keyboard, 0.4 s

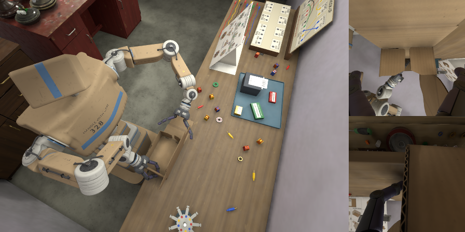R -122 965 124, 58 76 -30, 44 1 90, 3, tips 0 -10 144, 0 9 145. L -27 922 342, -40 47 -79, 89 0 -45, 126, tips 0 101 126, 0 -102 129. Base. Camera 1785, -2 90 44, 100 3 0

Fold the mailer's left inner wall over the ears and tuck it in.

R> a1 f1 q2 x3 L> w1 x1
